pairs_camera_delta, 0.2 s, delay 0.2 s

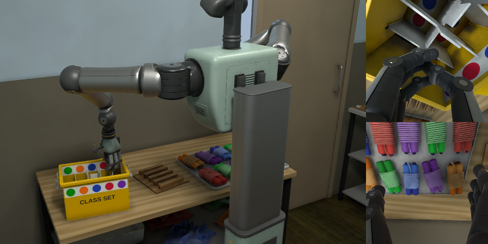R 215 -8 2007, 1 94 34, -83 20 -53, 126, tips 0 -75 145, 23 74 147, 0 74 147, -23 74 147. L -318 201 1733, 1 94 35, -75 -23 62, 0, tips 0 1 142, 23 6 140, 0 -9 147, -23 6 140. Base. Camera 963, -1 -94 -35

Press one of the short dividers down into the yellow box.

R: position x=-1 y=+0 z=+0 rotation rx=+0.0 ry=+0.0 rz=-0.1 | L: position x=-21 y=-34 z=-23 rotation rx=-0.1 ry=+0.0 rz=-0.1 thumb thumb_x=+0 thumb_y=-14 thumb_z=-9 index index_x=+0 index_y=-4 index_z=+2 middle middle_x=+0 middle_y=+16 middle_z=-6 ring ring_x=+0 ring_y=-4 ring_z=+2 | base forward=+0 left=+0 turn_left=+0.0
